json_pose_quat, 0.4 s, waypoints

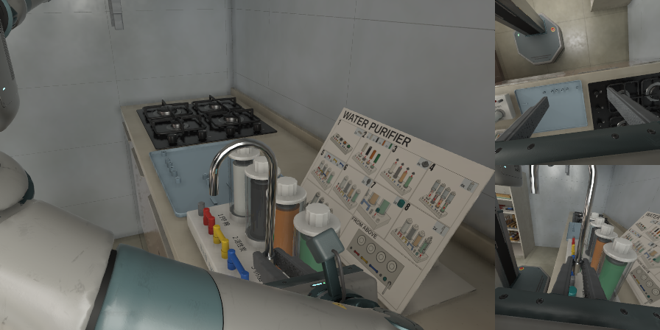R 488 -495 182, 5 95 -30, 100 -6 -3, 21. L 381 413 453, 0 0 -100, 0 100 0, 128. Base. Camera 296 -907 532, 33 85 -40, 93 -36 -1
{"right": {"position": [0.488, -0.495, 0.182], "rotation": [0.414, -0.592, -0.547, -0.425], "gripper": 0.021}, "left": {"position": [0.381, 0.413, 0.453], "rotation": [0.001, 0.001, -1.000, 0.000], "gripper": 0.128}, "base": [0.000, 0.000, 0.000]}

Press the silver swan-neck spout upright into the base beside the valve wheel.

{"right": {"position": [0.487, -0.525, 0.120], "rotation": [0.421, -0.571, -0.556, -0.434], "gripper": 0.000}, "left": {"position": [0.381, 0.414, 0.452]}}
